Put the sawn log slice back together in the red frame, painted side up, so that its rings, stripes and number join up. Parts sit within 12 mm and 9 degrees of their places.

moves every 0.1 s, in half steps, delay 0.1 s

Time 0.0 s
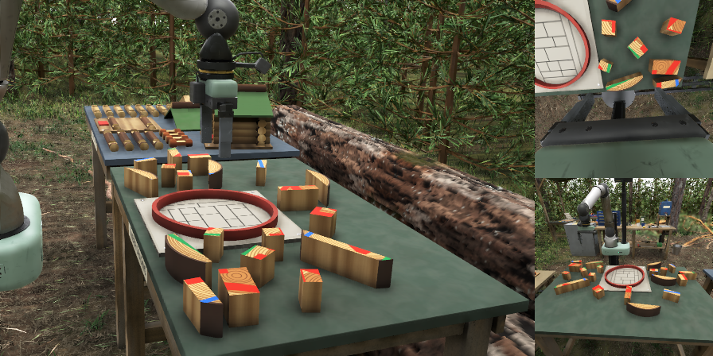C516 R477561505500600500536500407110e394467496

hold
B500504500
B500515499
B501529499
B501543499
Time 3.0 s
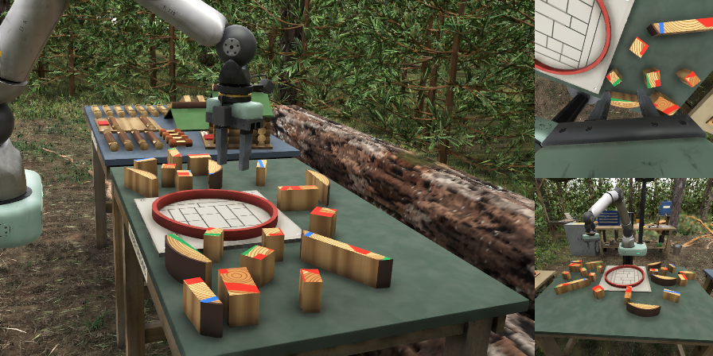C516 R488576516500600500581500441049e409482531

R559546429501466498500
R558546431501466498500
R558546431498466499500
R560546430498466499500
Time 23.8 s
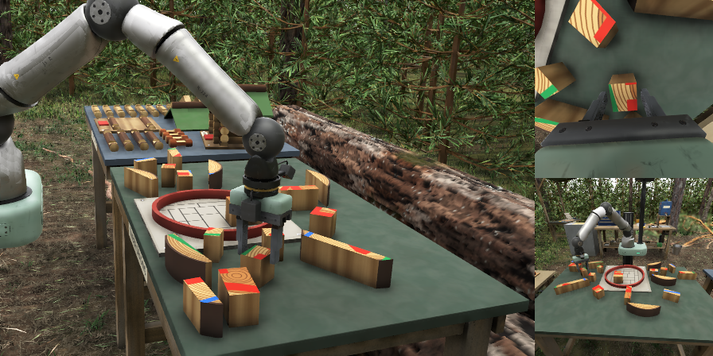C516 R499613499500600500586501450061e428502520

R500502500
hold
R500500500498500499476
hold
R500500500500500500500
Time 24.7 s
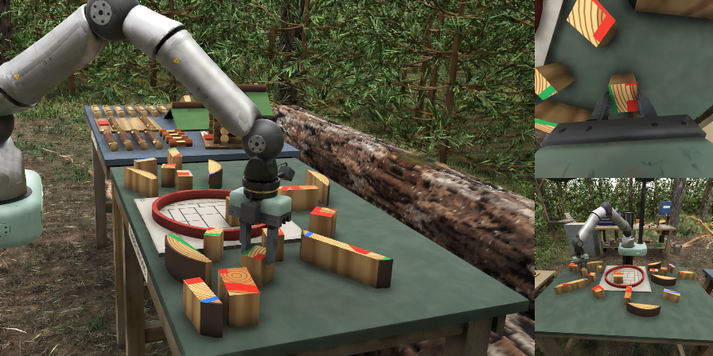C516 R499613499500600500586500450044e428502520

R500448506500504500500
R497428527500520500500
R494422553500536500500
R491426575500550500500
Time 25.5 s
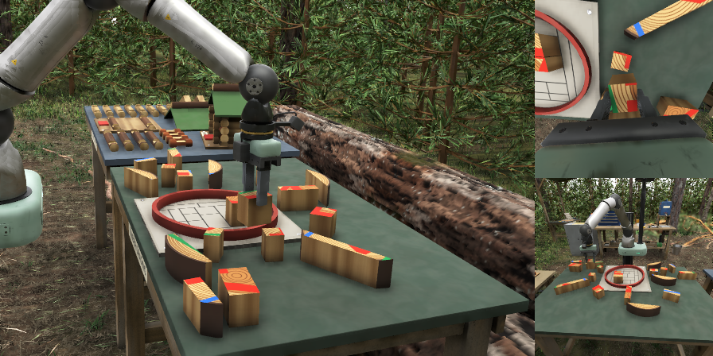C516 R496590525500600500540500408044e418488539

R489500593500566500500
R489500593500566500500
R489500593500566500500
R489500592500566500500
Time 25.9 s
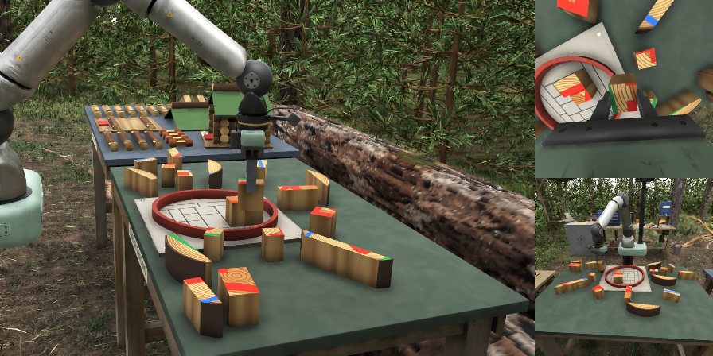C516 R493590545500600500491500400044e415487552

R489500593502566501500
R487500593502566501500
R487500593500566500500
R489500593500566500500
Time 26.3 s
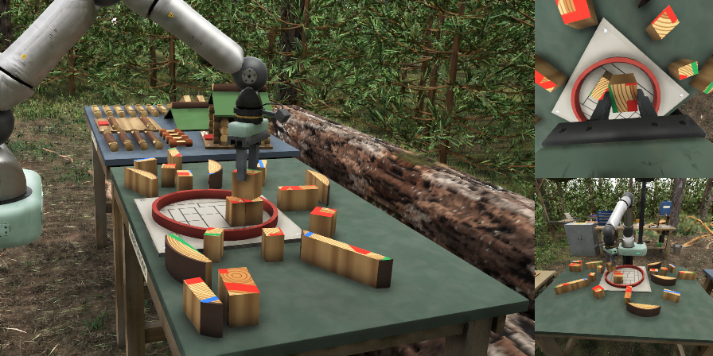C516 R491590566500600500444500417044e412487564

R491502592500566500500
R490506590500564500500e486518563
R489510585500558500500
R490510564500544500500
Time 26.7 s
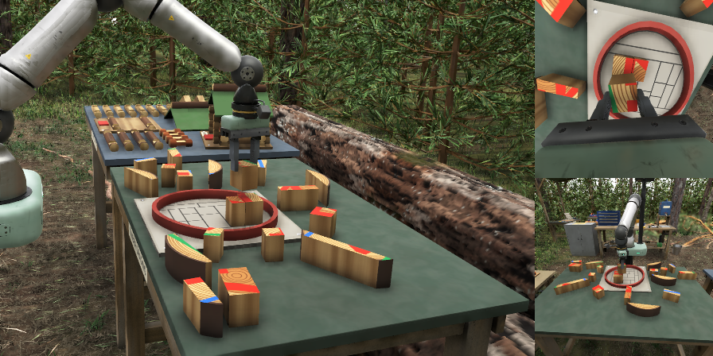C516 R488591586500600500412500452044e409491577

R495508539500530500500
R498504518502516501500
hold
R500500500
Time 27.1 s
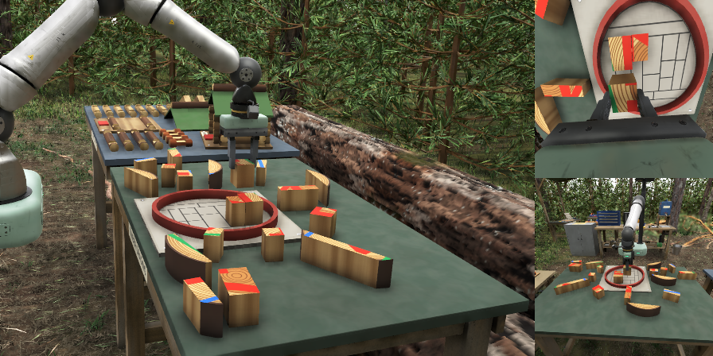C516 R487593591500600500406500465044e408492581

hold
hold
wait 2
R500518500
R498538499
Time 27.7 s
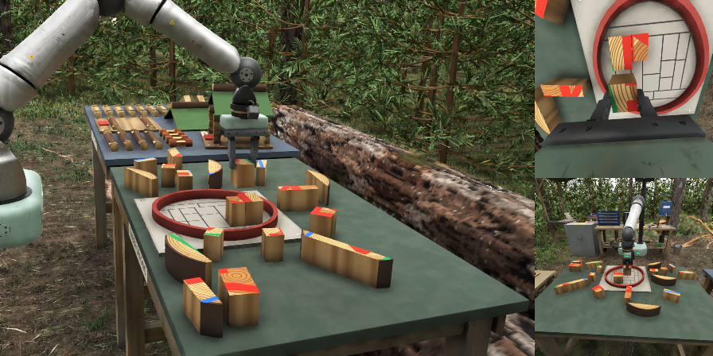C516 R488593591500600500406500465044e409493581

R501550498
R501552496501500498500
R502550494
R501542496
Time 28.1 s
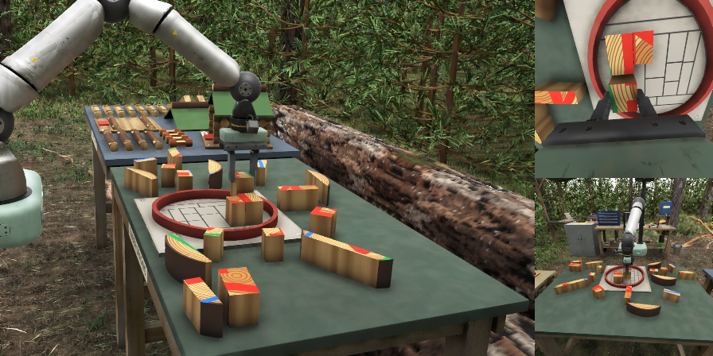C516 R488604590500600500406500465044e412497582

R501530498
R501520498
R501512498
hold
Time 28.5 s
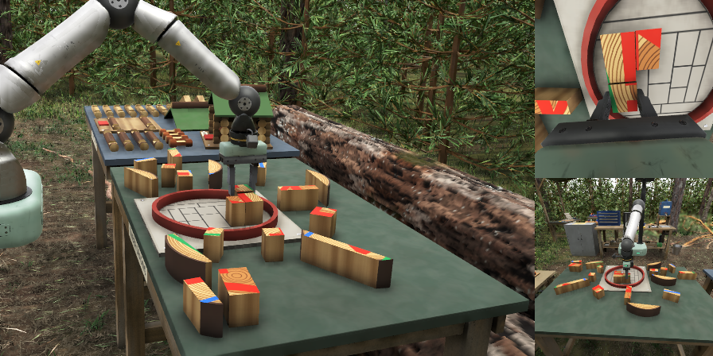C516 R488610590500600501406500465044e414499583

R500502500
hold
hold
R500500500500500500510
hold
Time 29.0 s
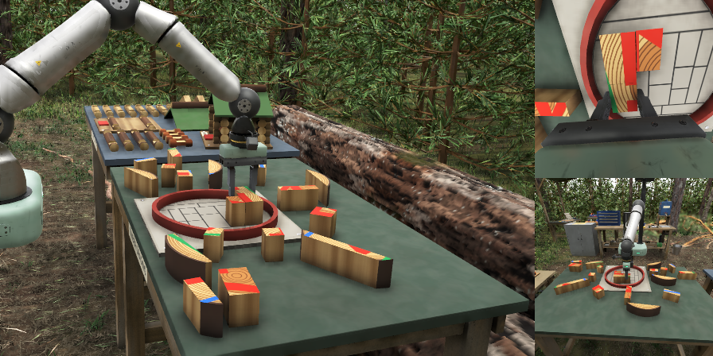C516 R488611590500600501406500465053e414499583

hold
hold
R500488500
R500466500
R499454496500498500500
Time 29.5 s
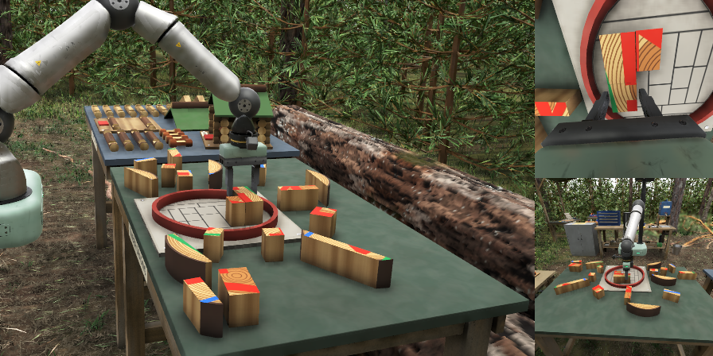C516 R488609590500600501406500465054e413498582

R499458491500496500500
R494474468500486500507
R488488432500470500500
R483498403500456500500
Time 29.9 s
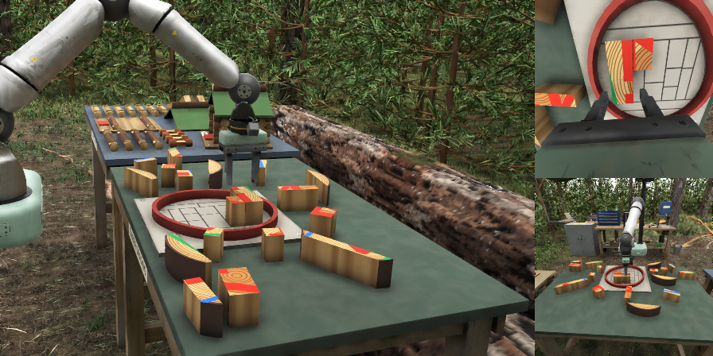C516 R487601585500600501410501457061e411492577

R481500390500450500500
R478500386499448502500
R479500385497446501500
R479500385498446499500
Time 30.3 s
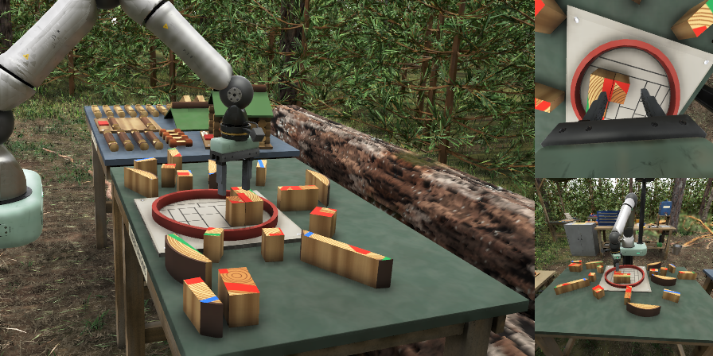C516 R483601560500600500432500427061e411486562

R479500385500446500500
R481502385500448500500
R481506390500450500500
R483508409500458500500
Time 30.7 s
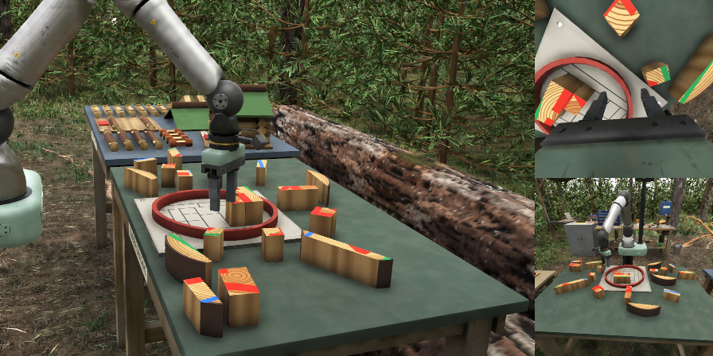C516 R478602535500600500466500406061e411483547

R489506435500470500500
R494506464497482501500
R496502486
R499500497500498500500
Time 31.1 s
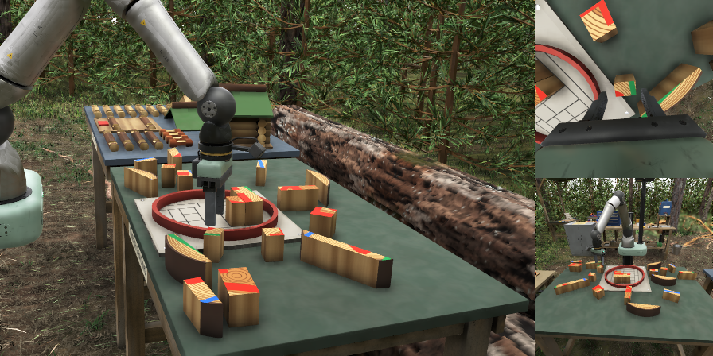C516 R476603523500600500486500401061e412483541

hold
hold
hold
R500520500
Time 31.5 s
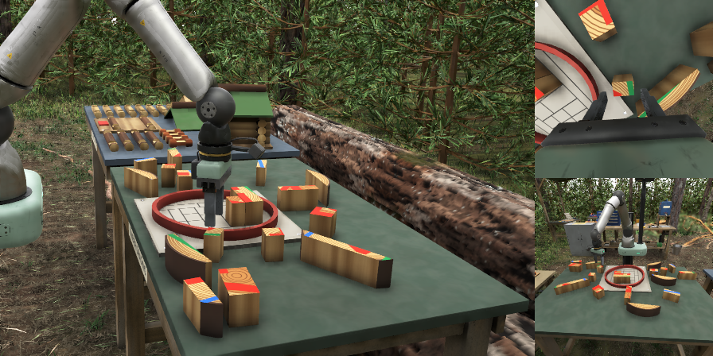C516 R476603523500600500486500401061e412483541

R500540500
R500544500
R500536500
R500524500
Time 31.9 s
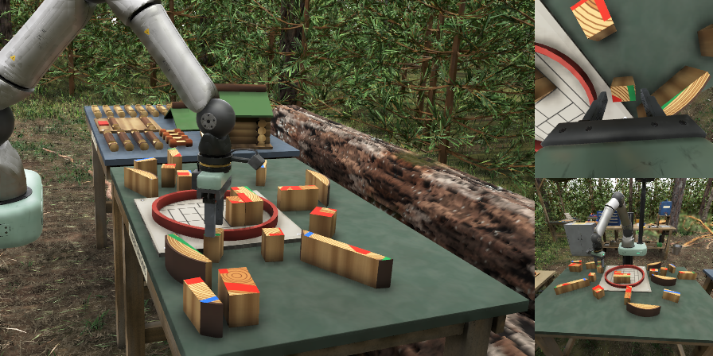C516 R476610523500600500486500401061e416487541

R500516500
hold
hold
R500498500500500500476
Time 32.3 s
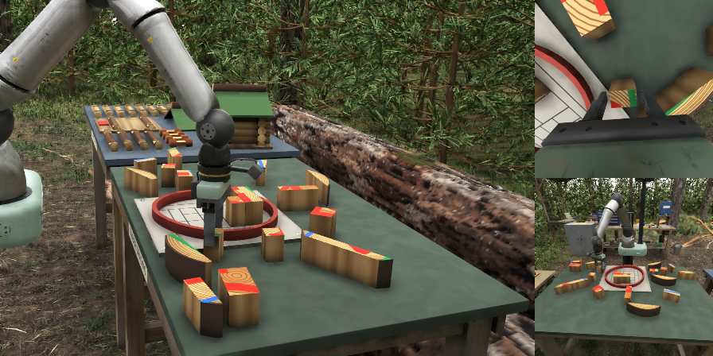C516 R476613523500600500486500401061e417488540

hold
hold
hold
hold
hold
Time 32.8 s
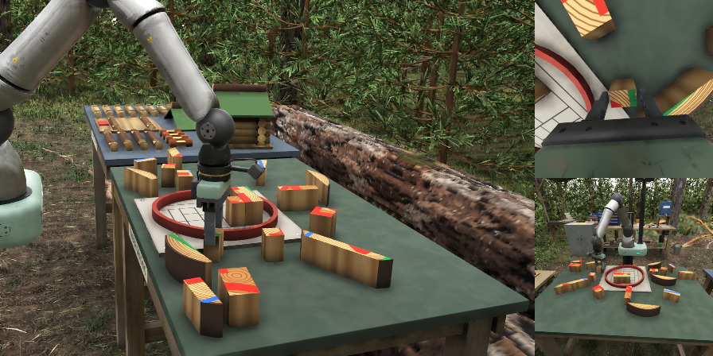C516 R476613523500600500486500401044e417488540

hold
hold
hold
R500500500500500500490
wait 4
R501476503
R502450507500496500500
R502430526500480500500
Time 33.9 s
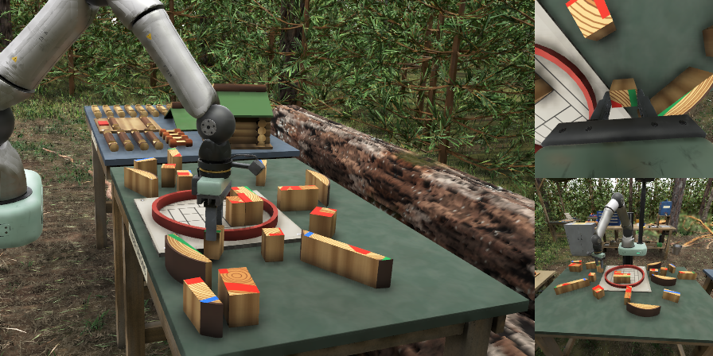C516 R476608523500600500487500401044e414485541

R504424550500462500500
R507426572500446500500
R509438584500436500500
R509462588500434500500
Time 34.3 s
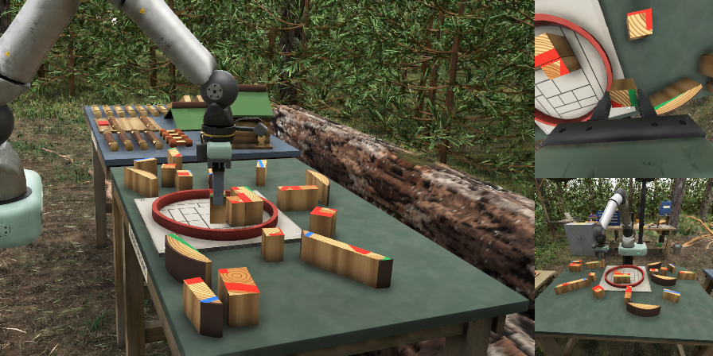C516 R477592538500600500525500403044e405479544

R509484590499432502500
R511496591500432500500
R509500590500432500500
R507500589500432500500
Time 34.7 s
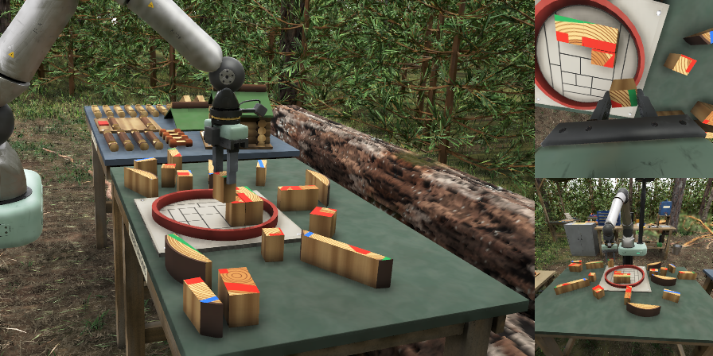C516 R479590557500600500570500428044e406479548

R509500590500434500500
R509500590502434501500
R509500590502432501500e516516527
R510502588501432498500
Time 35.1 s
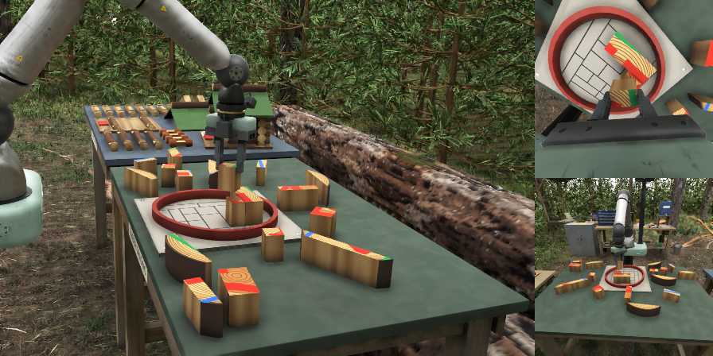C516 R481590577499600500596501473044e409483553

R509502590501434498500
R508506586500436500500
R510510580500440500500
R507512560500454500500
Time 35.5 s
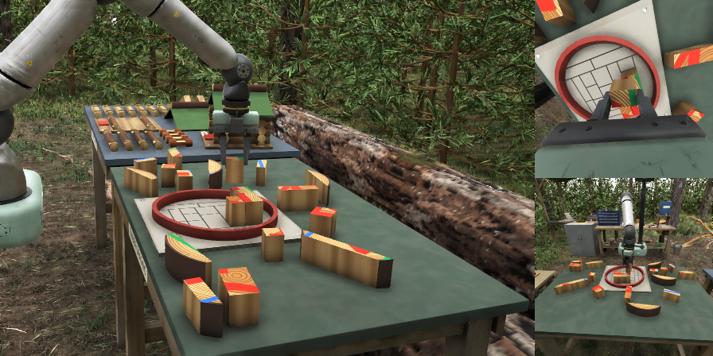C516 R483592596500600500598500521044e414488559

R504508537500470500500
R502504520502486501500
hold
hold
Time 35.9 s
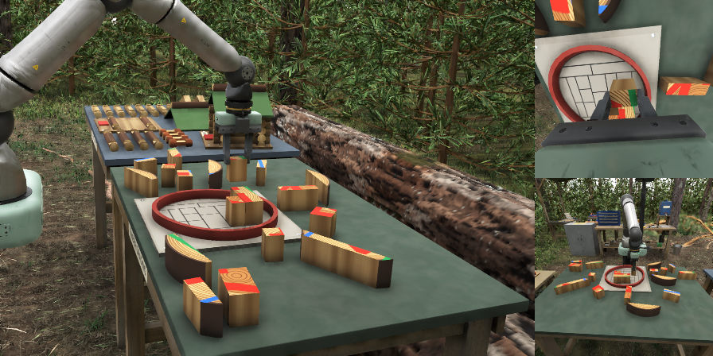C516 R484593601499600500594500535044e416490560

hold
hold
R500518500
R500536500
R501550498
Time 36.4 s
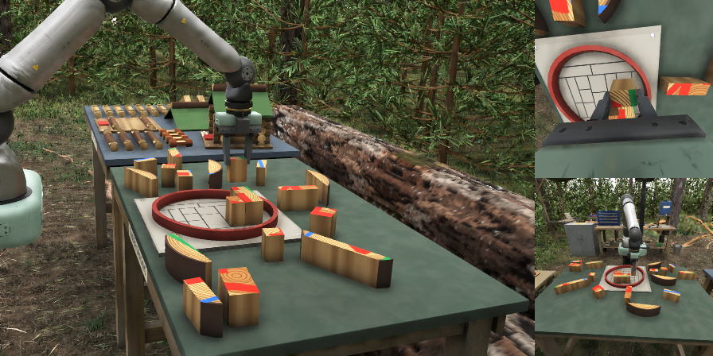C516 R484595601500600500594500534044e418491561

R501554496499498497500
R501550496
R501542496500500500500
R501530496
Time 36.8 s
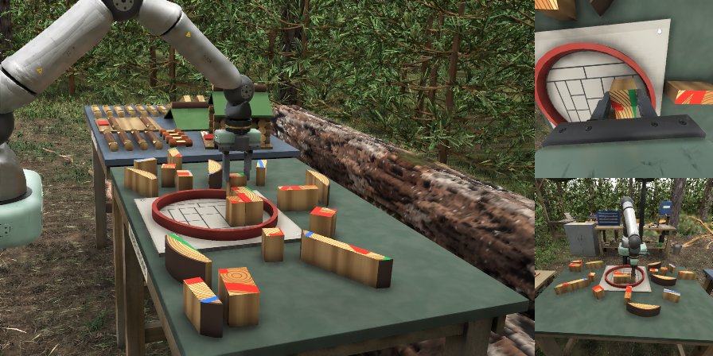C516 R484606601500600500594500535044e421496562

R501520496
R501512498
R500506500
hold
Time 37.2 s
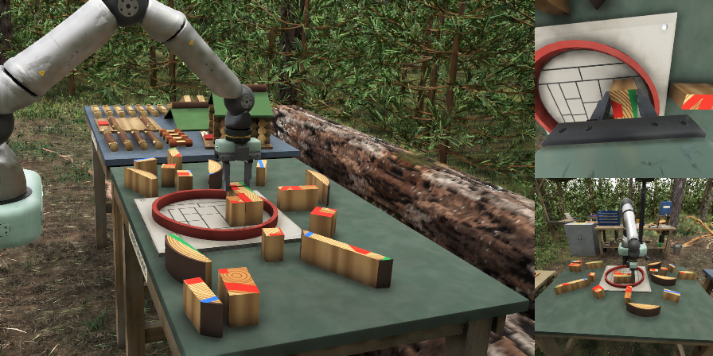C516 R484611600500600500594500535044e423497562

hold
R500500500
hold
R500500500500500500510
hold
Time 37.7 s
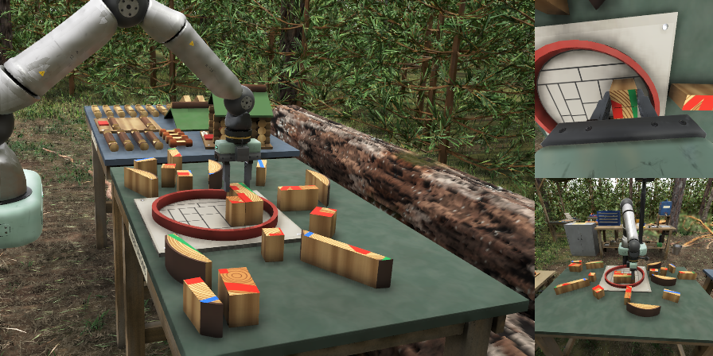C516 R484611600500600500594500535052e423497562

hold
hold
R500496500
R500478500
R500458500
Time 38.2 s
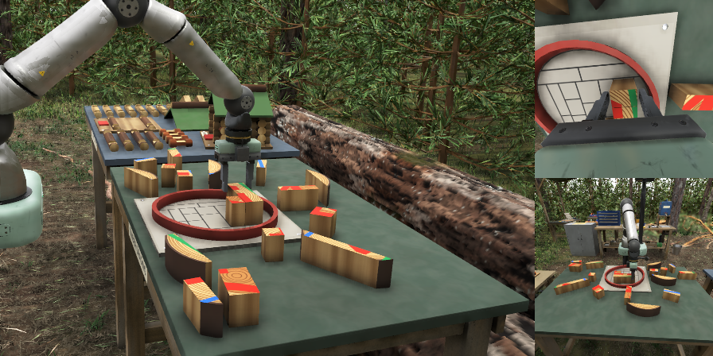C516 R484610600500600500594500535054e422496562

R502452501500504500500
R508462501502510501496
R524480504504526501500
R538494507504544501500
